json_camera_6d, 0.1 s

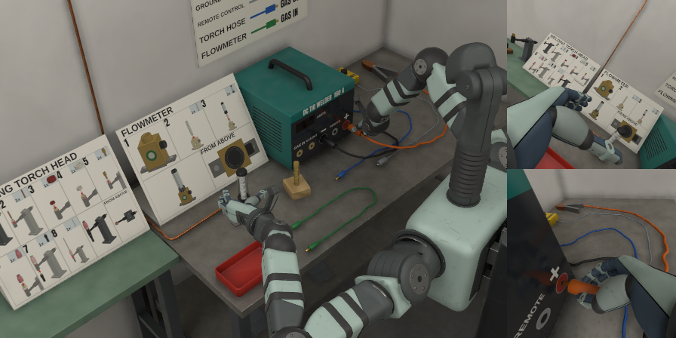R 328 -126 2068, -57 23 79, 77 -17 61, 15, tips 13 26 104, 20 53 105, 4 54 105, -8 36 47. L -20 56 1526, 16 -45 88, 98 -6 -21, 81, tips 13 10 103, 18 -89 104, 3 -89 105, -11 -90 102. Base. Camera 1322, -6 -76 -65
{"right": {"position": [0.328, -0.126, 2.068], "rotation": [-0.273, -0.959, 0.079, 0.774, -0.170, 0.610], "gripper": 0.015, "thumb": [0.013, 0.026, 0.104], "index": [0.020, 0.053, 0.105], "middle": [0.004, 0.054, 0.105], "ring": [-0.008, 0.036, 0.047]}, "left": {"position": [-0.020, 0.056, 1.526], "rotation": [-0.145, -0.891, -0.431, 0.976, -0.057, -0.211], "gripper": 0.081, "thumb": [0.013, 0.010, 0.103], "index": [0.018, -0.089, 0.104], "middle": [0.003, -0.089, 0.105], "ring": [-0.011, -0.090, 0.102]}, "base": [0.000, 0.000, 0.000]}

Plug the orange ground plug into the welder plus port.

{"right": {"position": [0.327, -0.125, 2.070], "rotation": [-0.273, -0.959, 0.078, 0.774, -0.171, 0.610], "gripper": 0.000, "thumb": [0.017, 0.050, 0.095], "index": [0.018, 0.039, 0.100], "middle": [0.004, 0.041, 0.099], "ring": [-0.008, 0.036, 0.047]}, "left": {"position": [-0.020, 0.056, 1.526], "rotation": [-0.144, -0.891, -0.431, 0.976, -0.055, -0.211], "gripper": 0.081, "thumb": [0.013, 0.010, 0.103], "index": [0.018, -0.089, 0.104], "middle": [0.003, -0.089, 0.105], "ring": [-0.011, -0.090, 0.102]}, "base": [0.000, 0.000, 0.000]}
